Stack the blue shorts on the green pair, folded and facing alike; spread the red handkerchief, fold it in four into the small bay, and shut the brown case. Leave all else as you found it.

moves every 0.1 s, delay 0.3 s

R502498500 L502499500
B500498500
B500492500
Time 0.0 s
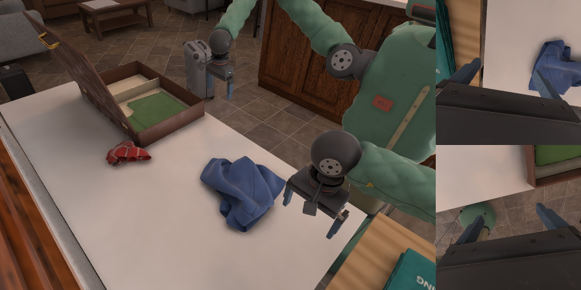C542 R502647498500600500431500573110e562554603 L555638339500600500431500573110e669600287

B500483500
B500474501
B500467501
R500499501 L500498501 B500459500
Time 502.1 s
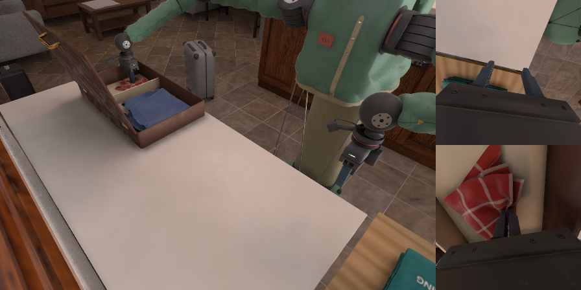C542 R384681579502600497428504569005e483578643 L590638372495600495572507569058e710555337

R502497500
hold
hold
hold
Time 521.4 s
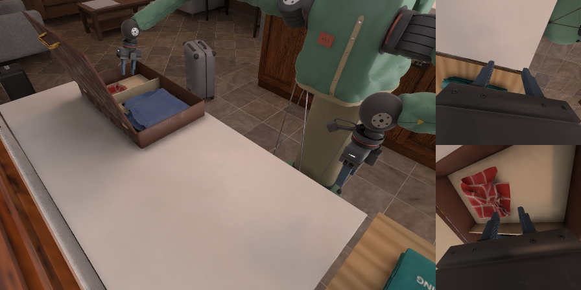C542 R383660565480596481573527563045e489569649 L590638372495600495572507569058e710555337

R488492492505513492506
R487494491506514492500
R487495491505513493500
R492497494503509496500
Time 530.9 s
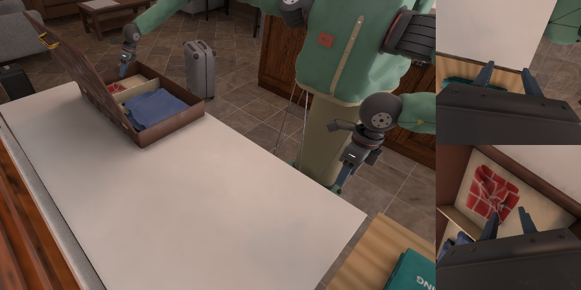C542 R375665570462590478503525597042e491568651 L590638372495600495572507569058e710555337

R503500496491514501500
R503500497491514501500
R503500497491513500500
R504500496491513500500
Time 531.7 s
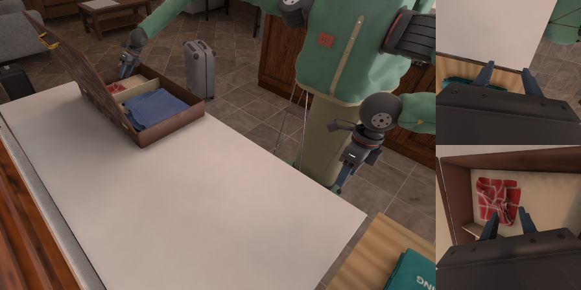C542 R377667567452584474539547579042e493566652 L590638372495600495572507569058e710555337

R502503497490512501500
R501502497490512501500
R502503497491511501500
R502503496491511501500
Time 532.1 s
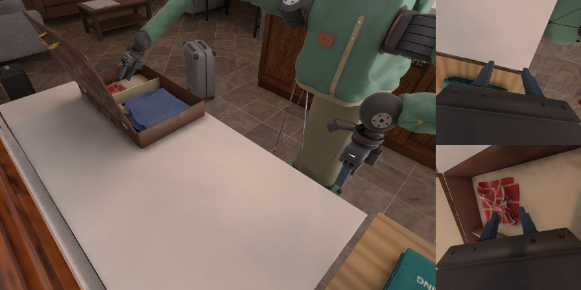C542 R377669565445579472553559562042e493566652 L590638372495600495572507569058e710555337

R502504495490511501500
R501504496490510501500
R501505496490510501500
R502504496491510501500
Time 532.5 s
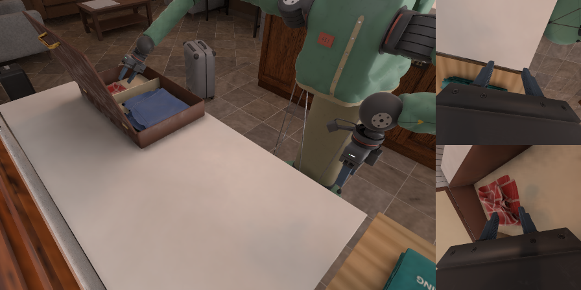C542 R378671564441575471560565546042e493567652 L590638372495600495572507569058e710555337

R502502497494506501500
hold
hold
hold
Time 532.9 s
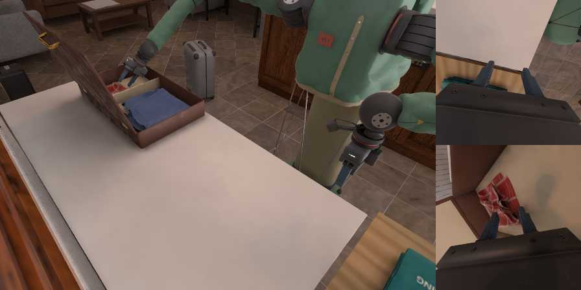C542 R378673562436571469564571531042e493568652 L590638372495600495572507569058e710555337

R497499496
R493501493
R491501491
R491500492
R492499493
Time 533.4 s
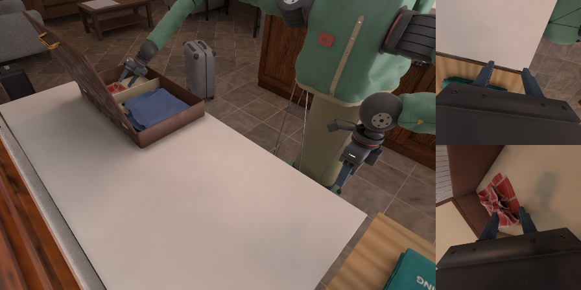C542 R377674561436570469564571531042e491570651 L590638372495600495572507569058e710555337

R493499494
R493498495
R493498495
R494498497
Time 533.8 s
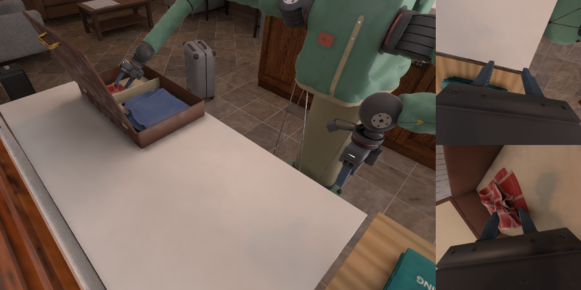C542 R372675558436571469564571531042e489573649 L590638372495600495572507569058e710555337

R495498498
R497498501
R498498503500501500500
R498498505
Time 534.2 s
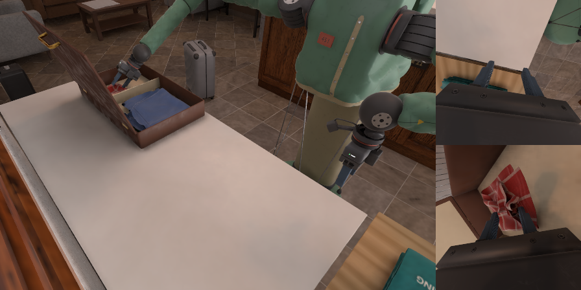C542 R369675556436571469564571531042e487574647 L590638372495600495572507569058e710555337

R497498505
R496498505
R496498505
R496498506500501500500
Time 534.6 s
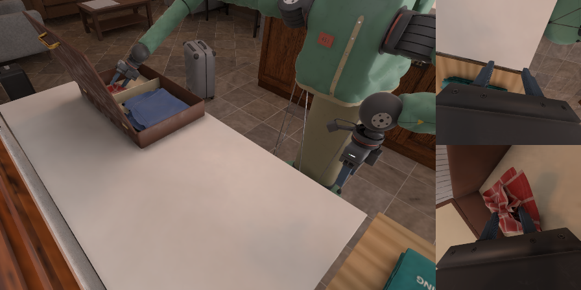C542 R368675557436571470564571530042e487575647 L590638372495600495572507569058e710555337

R495498508
R494498508
R493498508500501500500
R493498508
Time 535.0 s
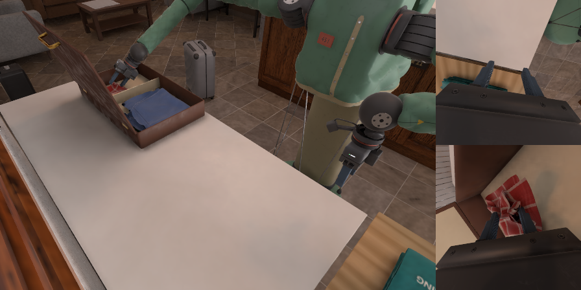C542 R365675560436571470564571530042e487575647 L590638372495600495572507569058e710555337

R493498509500501501500
R493497510500501501500
R493498510
R495497506500501500500
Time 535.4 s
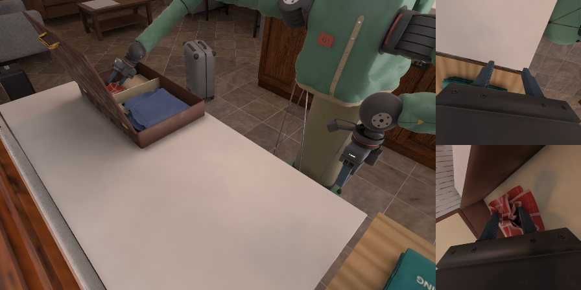C542 R362675563436571471565571529042e486575646 L590638372495600495572507569058e710555337

hold
hold
R502498500
R503498501
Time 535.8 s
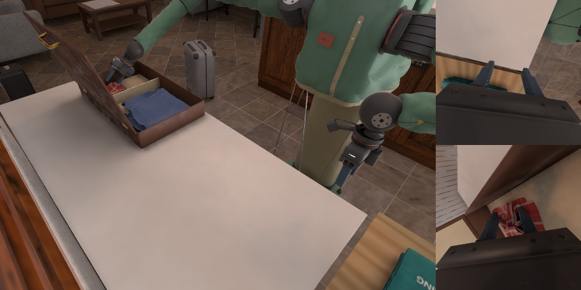C542 R359675567435571472565571528042e486575646 L590638372495600495572507569058e710555337

R508498504
R513498506
R515497508
R515497507
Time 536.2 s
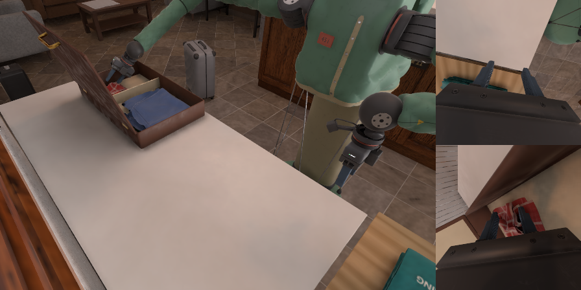C542 R360675567435571472565571528042e487575647 L590638372495600495572507569058e710555337

R514498506
R512498505
R511497504501499499500
R510495502502497499500
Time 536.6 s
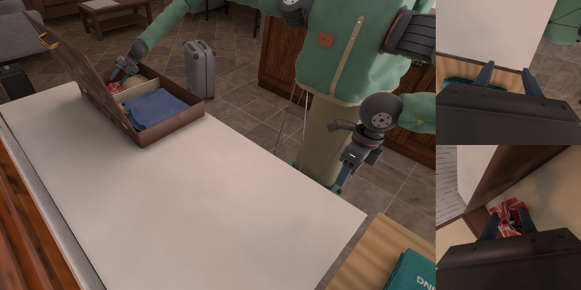C542 R365675570435570472565571528042e490571649 L590638372495600495572507569058e710555337

R509492502504494498500
R509490502506491497500
R509489502508489496500
R509489501509487496500
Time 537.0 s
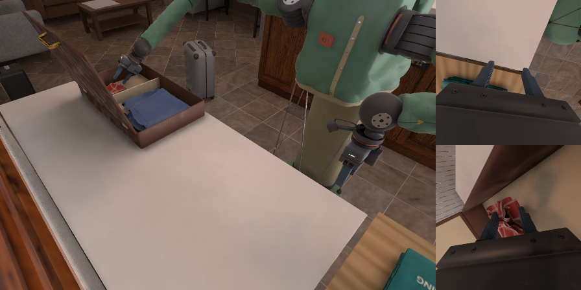C542 R369673571437572471564569533042e492568651 L590638372495600495572507569058e710555337

R508490501509486496500
R506490500510485496500
R505492500509486497500
R504495500509487498500
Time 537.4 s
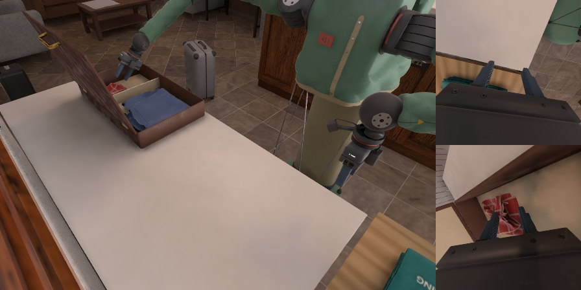C542 R372670572447579470561560552042e493566652 L590638372495600495572507569058e710555337

R503496500509488498500
R503496499509488498500
R503497499509487499500
R503497499508486499500
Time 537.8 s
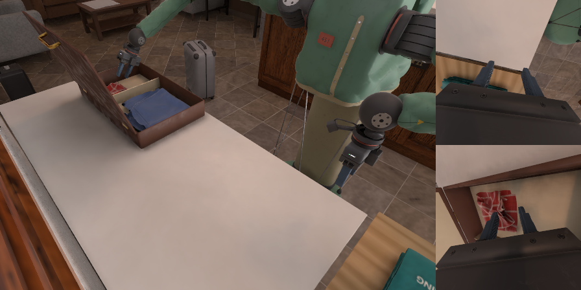C542 R373668572455585472551550570042e492566652 L590638372495600495572507569058e710555337

R502497499508486498500
R502496499508487498503
R502497499508487499500
R502497499508486499504
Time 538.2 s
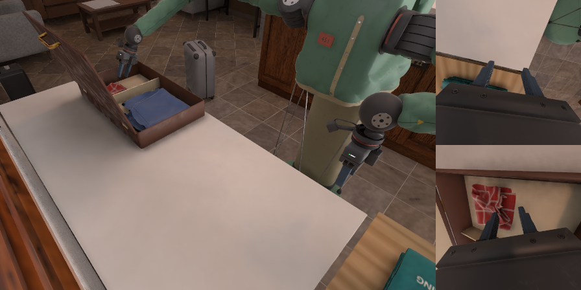C542 R374668572463589474537540584042e491567650 L590638372495600495572507569058e710555337

R501497498508485498500
R501497498508485498500
R501498499507485498500
R501497499507485498504
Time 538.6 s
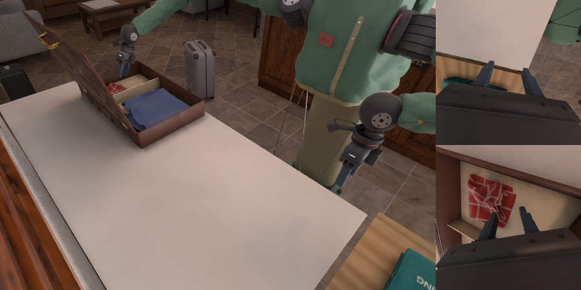C542 R374667571470593478519529594046e489570649 L590638372495600495572507569058e710555337

R500497497507484498500
R499497497507484498500
R499497497507484498500
R499497497507484498505
